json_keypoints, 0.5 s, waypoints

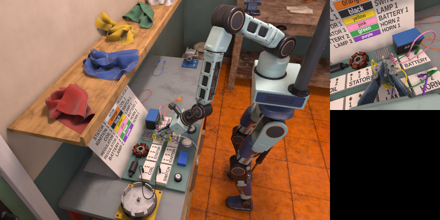R 499 335 864, 68 -8 -73, -9 -100 2, 8. Base. Camera 244 1104 1721, 21 -72 -66, -97 -25 -3
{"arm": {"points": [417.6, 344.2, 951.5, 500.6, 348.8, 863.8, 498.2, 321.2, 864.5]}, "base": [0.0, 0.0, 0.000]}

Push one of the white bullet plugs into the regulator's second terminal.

{"arm": {"points": [419.5, 343.8, 953.1, 500.2, 356.3, 862.7, 497.0, 314.6, 863.7]}, "base": [0.0, 0.1, 0.000]}
